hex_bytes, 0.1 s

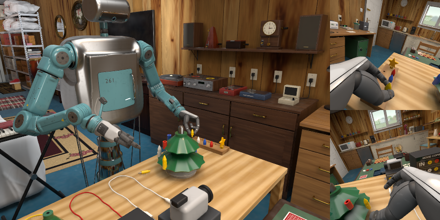R -118 361 798, 75 57 33, 40 0 -92, 41, tips 16 8 124, 15 86 125, 6 43 74. L 131 460 1129, -4 58 -82, -100 0 5, 2, tips 15 -34 124, 16 -59 125, 7 -43 69. Base. Camera 1345, 0 29 96, 100 2 0

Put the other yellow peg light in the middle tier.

80080080080080080090B80080080080080080080080080090A83485E800800800FFF8008008008008008008008007F4800800800
